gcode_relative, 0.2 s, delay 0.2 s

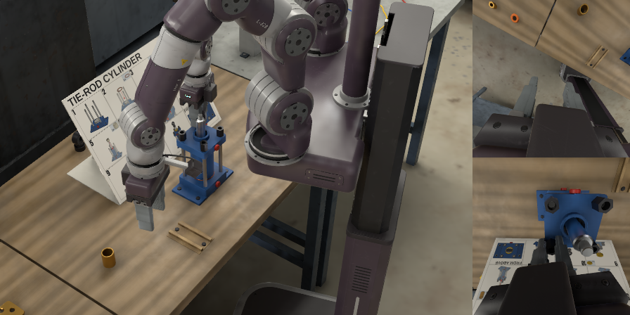R 318 -57 173, 0 0 -100, 13 99 0, 16. L 255 386 303, 1 0 -100, 0 -100 0, 46. Base. Camera -177 1251 1321, 21 -71 -67, -96 -29 0

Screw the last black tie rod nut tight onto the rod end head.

T1 G91 G1 X0.0 Y0.0 Z0.0 A-0.1 B-0.1 C-7.1 S0.0
T2 G91 G1 X0.2 Y0.3 Z-0.1
